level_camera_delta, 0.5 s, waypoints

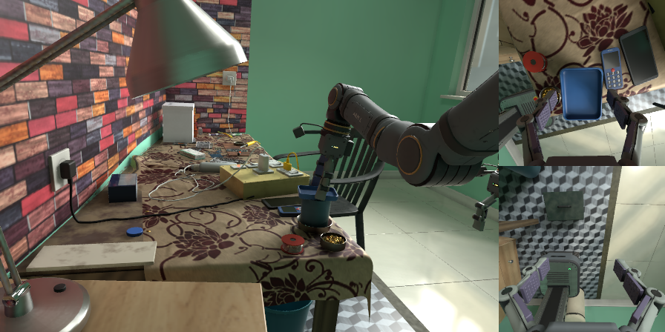R 657 356 790, 0 100 0, 98 0 18, 106. L 187 274 798, -18 98 1, 7 0 100, 86. Camera 381, 1 27 96, 100 -5 0

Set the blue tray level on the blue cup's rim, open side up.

R500500500500500500500 L479431512500500500499
